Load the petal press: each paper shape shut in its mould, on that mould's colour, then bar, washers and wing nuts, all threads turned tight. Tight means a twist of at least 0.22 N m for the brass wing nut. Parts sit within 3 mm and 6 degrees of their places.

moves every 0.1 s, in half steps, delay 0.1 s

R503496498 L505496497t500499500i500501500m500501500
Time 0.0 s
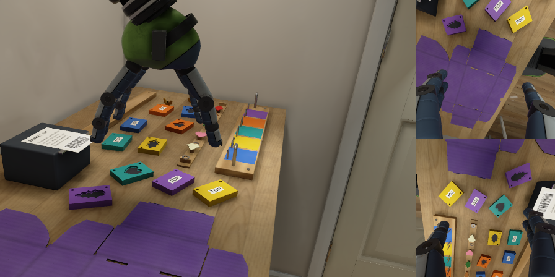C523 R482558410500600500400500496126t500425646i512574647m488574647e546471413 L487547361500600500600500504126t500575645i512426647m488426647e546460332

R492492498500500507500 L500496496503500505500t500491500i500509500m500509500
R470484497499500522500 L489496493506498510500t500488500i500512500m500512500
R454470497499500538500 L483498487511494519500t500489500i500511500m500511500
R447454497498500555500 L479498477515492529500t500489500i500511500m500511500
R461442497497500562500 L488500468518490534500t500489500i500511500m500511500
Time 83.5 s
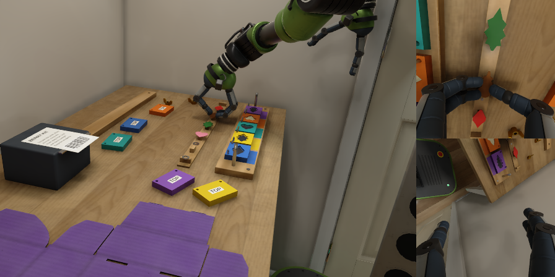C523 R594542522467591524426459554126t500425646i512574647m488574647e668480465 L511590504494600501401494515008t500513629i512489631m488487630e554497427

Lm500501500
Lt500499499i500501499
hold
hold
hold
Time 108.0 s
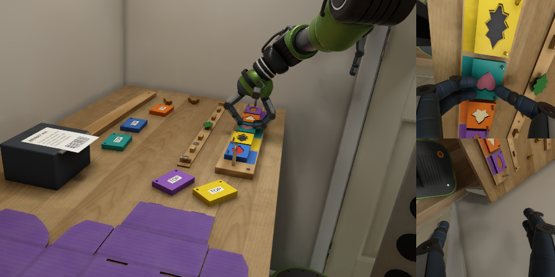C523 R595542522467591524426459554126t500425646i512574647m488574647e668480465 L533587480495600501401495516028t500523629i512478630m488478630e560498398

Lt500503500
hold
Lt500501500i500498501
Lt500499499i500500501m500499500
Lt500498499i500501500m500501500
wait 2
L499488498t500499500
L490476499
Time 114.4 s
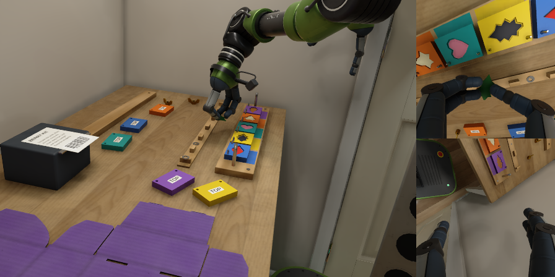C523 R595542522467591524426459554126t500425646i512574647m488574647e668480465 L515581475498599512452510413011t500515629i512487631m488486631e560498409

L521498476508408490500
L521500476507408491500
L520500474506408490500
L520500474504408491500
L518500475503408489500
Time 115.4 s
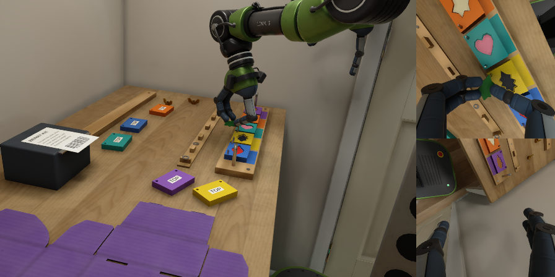C523 R595542522467591524426459554126t500425646i512574647m488574647e668480465 L522581466494599511572512431011t500515629i512487631m488486631e562498406

L522500475489412481500
L525498476484416481500
L524500478484430481500
L522500482486448485500
L515502486491468489500
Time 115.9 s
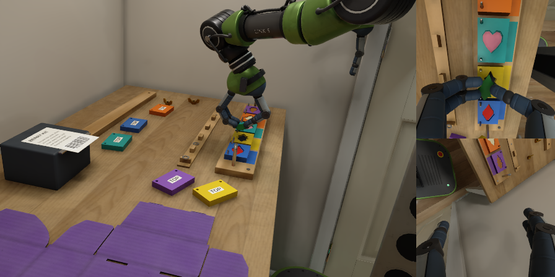C523 R595542522467591524426459554126t500425646i512574647m488574647e668480465 L527581461503600501598497479011t500515629i512487631m488486631e564498405

L509508492
L502510496
L502510499499498498500
L500506500500498500500
hold
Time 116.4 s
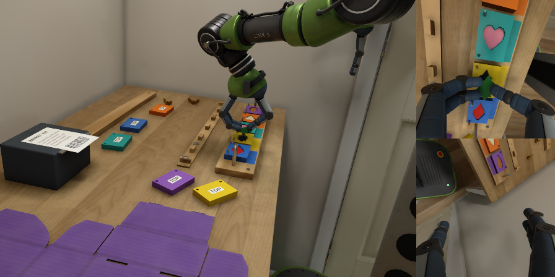C523 R595542522467591524426459554126t500425646i512574647m488574647e668480465 L528583460506600499599494486011t500515629i512487631m488486631e564498405

hold
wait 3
L497506499500502500500
L497512499
L496518500
L497518499500502500500
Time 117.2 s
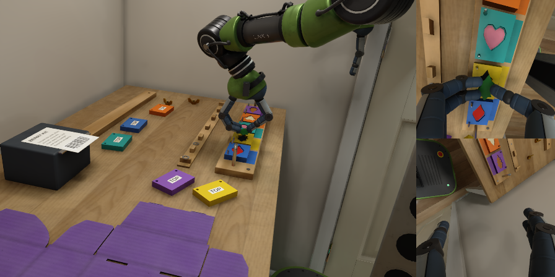C523 R595542522467591524426459554126t500425646i512574647m488574647e668480465 L528584460506600499599494486011t500515629i512487631m488486631e563498406

L497514499
L499510498
L500506500
hold
hold
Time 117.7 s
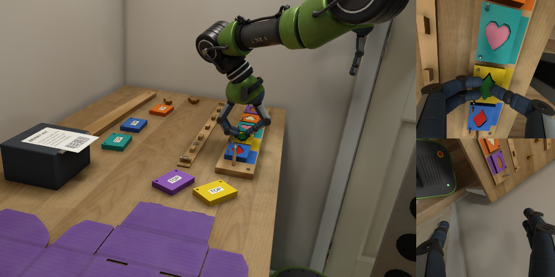C523 R594542522467591524426459554126t500425646i512574647m488574647e668480465 L528587460506600499599494485011t500515629i512487631m488486631e563498407

L502500499
hold
hold
hold
hold
hold
L501500497
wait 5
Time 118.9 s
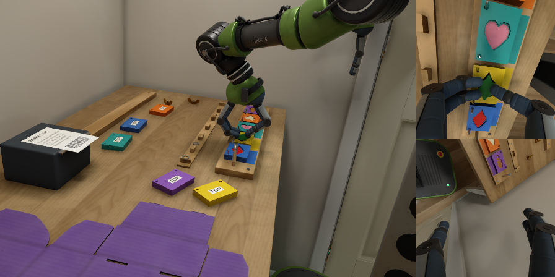C523 R594542522467591524426459554126t500425646i512574647m488574647e668480465 L528587460506600499599494485011t500515629i512487631m488486631e563498406

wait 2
L502502499
Lt500501500i500498500m500499500
Lt500505500i500494500m500495500
Lt500507500i500492500m500493500
Lt500507500i500492500m500492500
Lt500504500i500493500m500493500
hold
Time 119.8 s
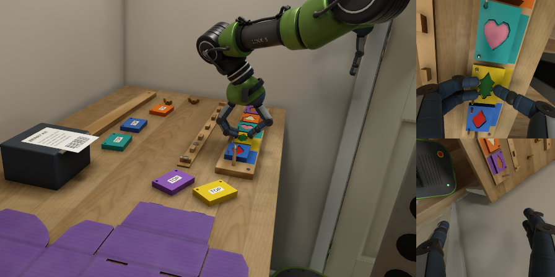C523 R595542522467591524426459554126t500425646i512574647m488574647e668480465 L528587460506600499599494485024t500522629i512480630m488480630e563498406

Li500496501m500496501
hold
hold
L500486500m500499501
L500472500i500499501
L500464500i500501500m500501500
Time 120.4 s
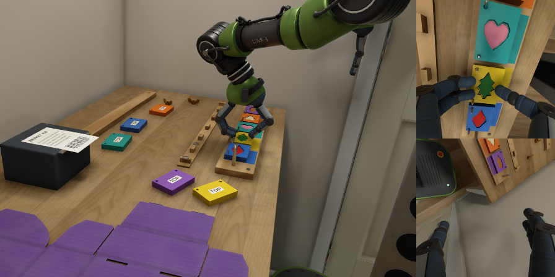C523 R595542522467591524426459554126t500425646i512574647m488574647e668481465 L528586460506600499599494485029t500523629i512476631m488476631e563498406

L500466500i500502500m500502500
L500478500
hold
L500496500i500501500m500501500
hold
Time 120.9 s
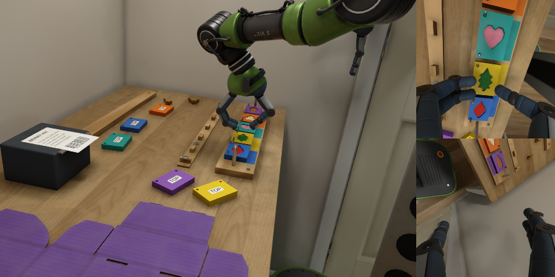C523 R595542522467591524426459554126t500425646i512574647m488574647e668480465 L528581460506600499599494485027t500523629i512478631m488478631e564498405

hold
Lt500502502i500498502m500498502
Lt500514512i500487511m500487511
Lt500532517i500468517m500468517
Lt500544514i500460514m500460514
Lt500538505i500465506m500464506
hold
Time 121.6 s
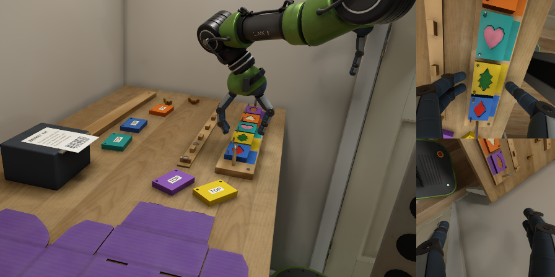C523 R595542522467591524426459554126t500425646i512574647m488574647e668480465 L528581460506600499599494485097t500559647i512444648m488444648e564498405

Lt500510498i500487498m500487498
hold
Li500495499
L497500495501500502500t500491500i500509500m500508500
L490500487506502506500t500487500i500512500m500512500
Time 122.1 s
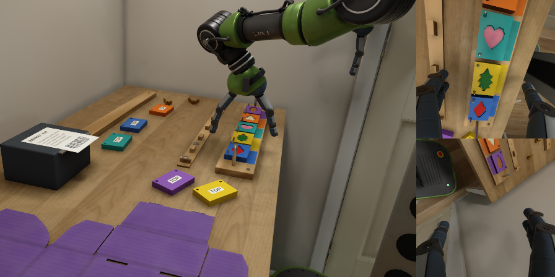C523 R595542522467591524426459554126t500425646i512574647m488574647e668480465 L528581460506600499599494485126t500575645i512427647m488427647e564498405

L487500470509506511500t500488500i500511500m500511500
L485500448511512514500t500489499i500510499m500510499
L487498431512518516500t500488500i500511500m500511500
L488498421508524514500t500488500i500511500m500511500
L487498419505528513500t500487500i500512500m500512500
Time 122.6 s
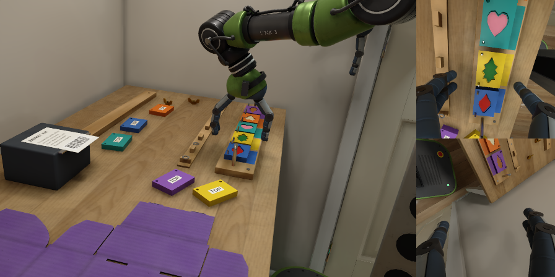C523 R594542522467591524426459554126t500425646i512574647m488574647e668480465 L525581452498600506598503478092t500555645i512446647m488445647e573497399

L485500420504530511500t500488500i500512500m500512500
L481500421502534511500t500489500i500512500m500512500
L477500423500536507500t500498500i500501500m500501500
L473500423496538505500t500498500i500501500m500501500
L468500426495540503500i500501500m500501500
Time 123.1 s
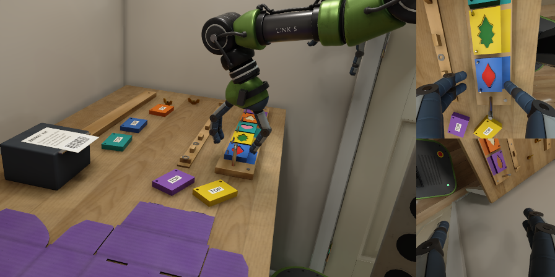C523 R595542522467591524426459554126t500425646i512574647m488574647e668480465 L521581436493599510590510457066t500541645i512458647m488458647e581495399

L461500428496538500500t500497500i500503500m500503500
L455500432493536497500
L453500433492532495500i500503500m500503500
L456500433492530491500t500498500i500502500m500502500
L465500430492526491500
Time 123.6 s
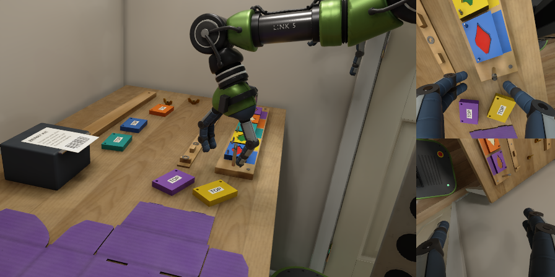C523 R595542522467591524426459554126t500425646i512574647m488574647e668480465 L513581421497600508576508435061t500539645i512461647m488461647e579496404

L475498427493522488500t500499500i500501500m500501500
L487498424494518490500m500501500
L495498426496514493500t500501500
L502498436498512497500
L509500453
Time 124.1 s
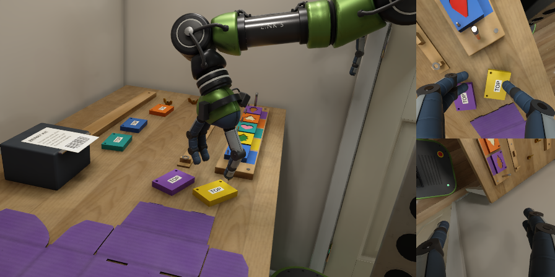C523 R594542522467591524426459554126t500425646i512574647m488574647e668480465 L510581406505600505566501425059t500538646i512462647m488462647e577497409

L509504472499506498500
L506508487
L501510495
L499510498
hold
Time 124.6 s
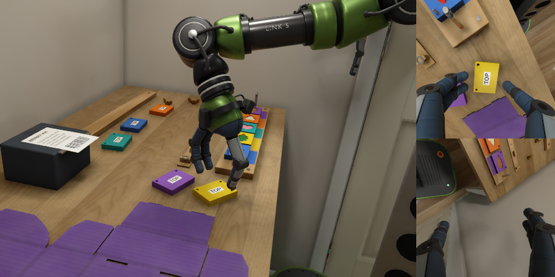C523 R595542522467591524426459554126t500425646i512574647m488574647e668480465 L511582401506600505564500423060t500539645i512462647m488462647e577497410

hold
hold
hold
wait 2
L502512499
L502524499
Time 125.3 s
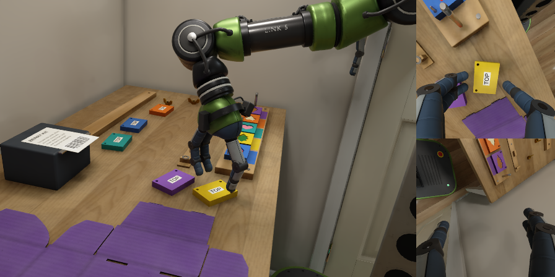C523 R595542522467591524426459554126t500425646i512574647m488574647e668480465 L511583401506600504564500423060t500539645i512462647m488462647e577497410

L502530499
L502530499
L503526501
L503520501
L500512500
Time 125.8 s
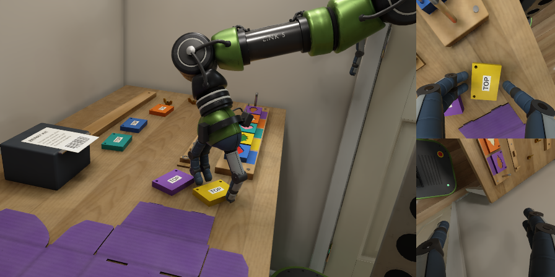C523 R594542522467591524426459554126t500425646i512574647m488574647e668480465 L511589401506600504564500423060t500539645i512462647m488462647e575497410

L500506500
hold
Lt500496500i500504500m500504500
Lt500495500i500505500m500505500
Lt500495500i500505500
Lt500495500i500505500m500505500
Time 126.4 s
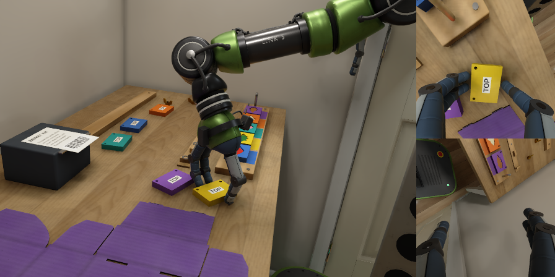C523 R595542522467591524426459554126t500425646i512574647m488574647e668480465 L511589401506600504564500423052t500535646i512466647m488465647e575497410

Lt500495500i500505500m500505500
Lt500495500i500505500m500505500
Lt500501500i500501500m500505500
Lt500496499i500503499m500503499
Lt500490497i500508498m500507498
Lt500483495i500512497m500511497
Lt500482495i500513497m500512497
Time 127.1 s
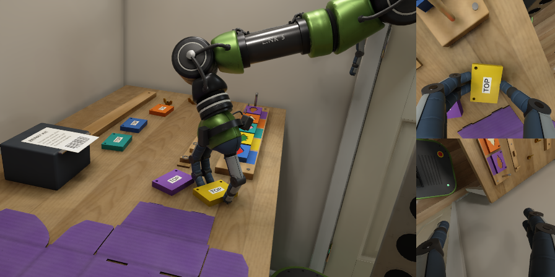C523 R595542522467591524426459554126t500425646i512574647m488574647e668481465 L511589401506600504564500423045t500531645i512469647m488469646e575497410

Li500514497
Lt500484496m500513497
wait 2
L500488500
L500472500
L498450501
L494432506499500503500
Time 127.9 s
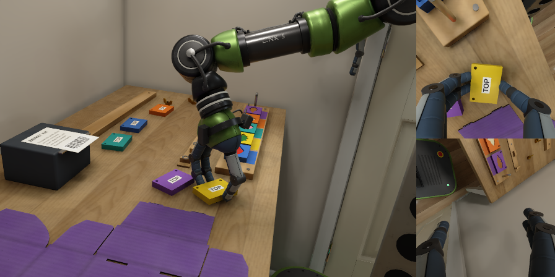C523 R594542522467591524426459554126t500425646i512574647m488574647e668480465 L511587401506600504564500423044t500530645i512469647m488469646e576497410

L471416526498500508500
L448412554500500516500
L448422592506500522500
L471442615515498526500
L527466616519488521500
